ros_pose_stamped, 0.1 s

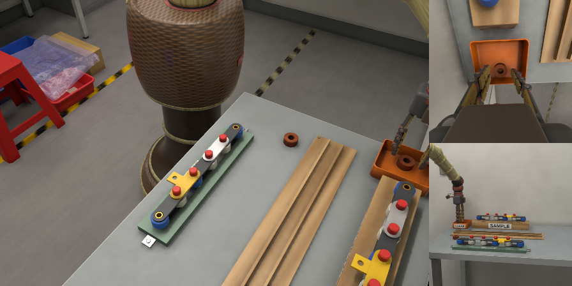R 738 -301 831, 0 0 -100, -98 19 0, 52. Base. Camera 531 -1027 1481, -27 64 -72, 93 37 -1
pose: {position: {x: 0.7382, y: -0.3014, z: 0.8311}, orientation: {x: 0.636, y: -0.771, z: 0.002, w: 0.001}}
gripper: {position: 0.0521}
base: {forward: 0.0000, left: 0.0000, turn_left: 0.000}

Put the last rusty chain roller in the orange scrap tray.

pose: {position: {x: 0.7162, y: -0.3031, z: 0.8578}, orientation: {x: 0.636, y: -0.771, z: 0.002, w: 0.001}}
